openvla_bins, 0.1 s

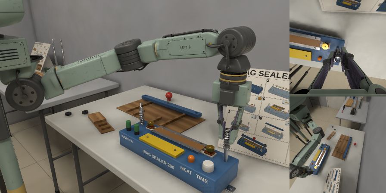R 226 101 631, 4 94 34, 82 16 -55, 17. Base. Camera 462, -4 -94 -33

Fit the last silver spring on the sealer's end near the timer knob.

128 136 131 128 128 128 21 128 128 128
